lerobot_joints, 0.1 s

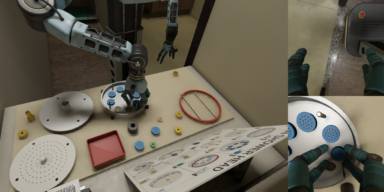R joints 48 61 -82 111 59 -71 17, 375 -249 833, 0 0 -100, 80 60 0, 30, tips 19 -22 131, 19 24 131, -19 24 131, -19 -22 131. L joints -61 32 -14 98 5 -32 120, 0 310 640, 0 0 -100, 0 -100 0, 112, tips 19 66 131, 19 -66 131, -19 -66 131, -19 66 131. Torso joints 783. Base. Camera 743 -527 1358, -52 45 -73, 59 80 8
{"right_j1.pos": 47.7, "right_j2.pos": 61.1, "right_j3.pos": -82.1, "right_j4.pos": 111.3, "right_j5.pos": 59.3, "right_j6.pos": -70.5, "right_j7.pos": 17.4, "right_grip.pos": 27, "right_thumb_x.pos": 18.8, "right_thumb_y.pos": -22.2, "right_thumb_z.pos": 131.0, "right_index_x.pos": 18.6, "right_index_y.pos": 23.7, "right_index_z.pos": 131.1, "right_middle_x.pos": -18.6, "right_middle_y.pos": 23.7, "right_middle_z.pos": 130.8, "right_ring_x.pos": -18.6, "right_ring_y.pos": -22.5, "right_ring_z.pos": 131.3, "left_j1.pos": -60.7, "left_j2.pos": 32.3, "left_j3.pos": -13.5, "left_j4.pos": 97.7, "left_j5.pos": 5.5, "left_j6.pos": -32.4, "left_j7.pos": 120.1, "left_grip.pos": 100, "left_thumb_x.pos": 18.6, "left_thumb_y.pos": 66.1, "left_thumb_z.pos": 131.0, "left_index_x.pos": 18.6, "left_index_y.pos": -66.1, "left_index_z.pos": 131.0, "left_middle_x.pos": -18.6, "left_middle_y.pos": -66.1, "left_middle_z.pos": 131.0, "left_ring_x.pos": -18.6, "left_ring_y.pos": 66.1, "left_ring_z.pos": 131.0, "t1.pos": 782.6, "forward.pos": 0.0, "left.pos": 0.0, "turn_left.pos": 0.0}

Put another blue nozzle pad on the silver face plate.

{"right_j1.pos": 47.7, "right_j2.pos": 61.5, "right_j3.pos": -82.1, "right_j4.pos": 111.7, "right_j5.pos": 59.5, "right_j6.pos": -70.7, "right_j7.pos": 17.4, "right_grip.pos": 26, "right_thumb_x.pos": 18.8, "right_thumb_y.pos": -22.3, "right_thumb_z.pos": 131.0, "right_index_x.pos": 18.6, "right_index_y.pos": 23.3, "right_index_z.pos": 130.6, "right_middle_x.pos": -18.6, "right_middle_y.pos": 22.7, "right_middle_z.pos": 130.9, "right_ring_x.pos": -18.6, "right_ring_y.pos": -23.0, "right_ring_z.pos": 131.2, "left_j1.pos": -60.7, "left_j2.pos": 32.3, "left_j3.pos": -13.5, "left_j4.pos": 97.7, "left_j5.pos": 5.5, "left_j6.pos": -32.4, "left_j7.pos": 120.1, "left_grip.pos": 100, "left_thumb_x.pos": 18.6, "left_thumb_y.pos": 66.1, "left_thumb_z.pos": 131.0, "left_index_x.pos": 18.6, "left_index_y.pos": -66.1, "left_index_z.pos": 131.0, "left_middle_x.pos": -18.6, "left_middle_y.pos": -66.1, "left_middle_z.pos": 131.0, "left_ring_x.pos": -18.6, "left_ring_y.pos": 66.2, "left_ring_z.pos": 131.0, "t1.pos": 782.6, "forward.pos": -0.1, "left.pos": 0.0, "turn_left.pos": 0.0}
